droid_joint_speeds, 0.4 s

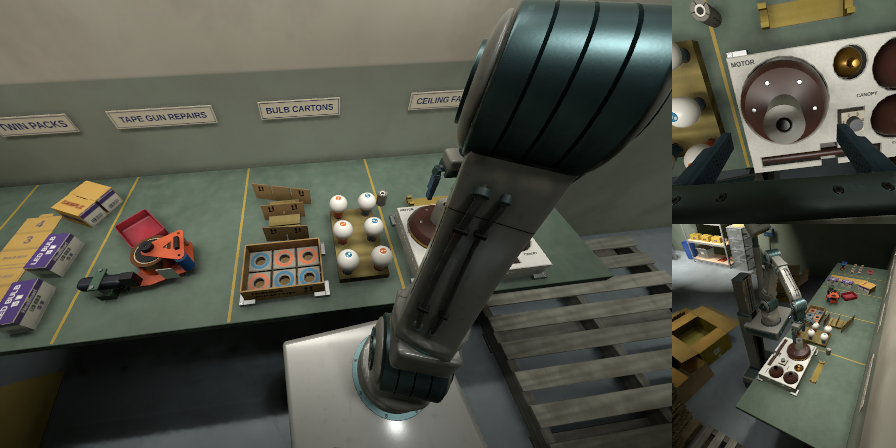R joints 23 9 -18 113 4 58 -33, 382 -255 209, 1 0 -100, -15 -99 -1, 110. Torso joints 514. Base. Camera -3 134 668, 60 -13 -79, -22 -98 0

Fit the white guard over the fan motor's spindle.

[-0.02, -0.12, 0.00, -0.24, -0.05, 0.35, 0.05, 0.00, 0.000, 0.000, 0.000, 0.000]
